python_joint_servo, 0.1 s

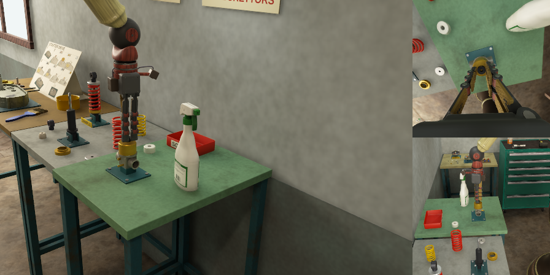R joints 1 34 23 85 0 37 -171, 659 -8 130, 0 0 -100, -17 -99 0, 23. Torso joints 264. Camera 140 -963 539, 61 71 -36, 77 -64 5
arm.servo_j([0.014, 0.598, 0.410, 1.477, -0.003, 0.649, -2.985])
arm.gripper.move(0.023)
torso.move(0.264)

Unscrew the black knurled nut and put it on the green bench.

arm.servo_j([0.013, 0.598, 0.410, 1.477, -0.005, 0.650, -2.980])
arm.gripper.move(0.034)
